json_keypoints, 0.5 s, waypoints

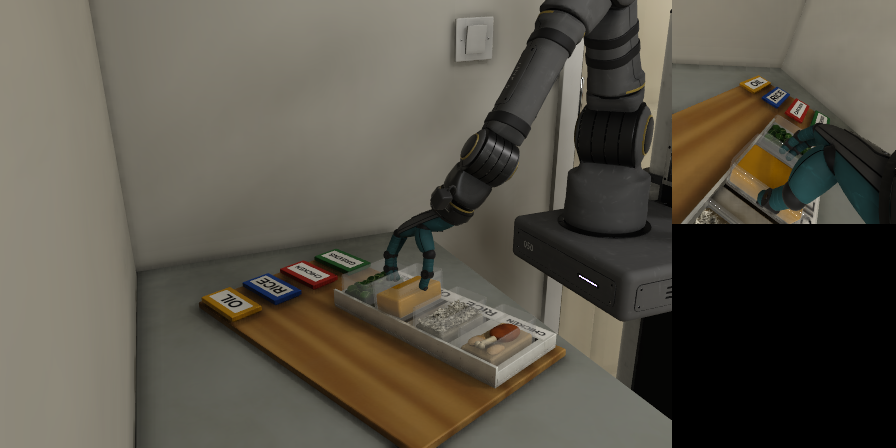R 450 48 80, 25 22 -94, 38 -92 -11, 51, tips 13 8 105, 18 71 105, 3 71 105. Base. Camera 781 806 467, -27 -90 -34, -95 30 -5
{"arm": {"points": [420.0, 22.3, 193.1, 436.7, 81.0, 83.8, 464.0, 15.8, 76.1], "thumb": [12.5, 7.6, 104.5], "index": [17.6, 70.9, 105.3], "middle": [3.4, 71.4, 105.2]}, "base": [0.0, 0.0, 0.000]}

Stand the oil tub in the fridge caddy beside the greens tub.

{"arm": {"points": [413.1, 37.0, 180.2, 436.7, 79.3, 66.7, 459.0, 26.2, 66.1], "thumb": [12.5, 8.9, 104.5], "index": [17.7, 70.4, 105.1], "middle": [3.6, 71.4, 105.1]}}
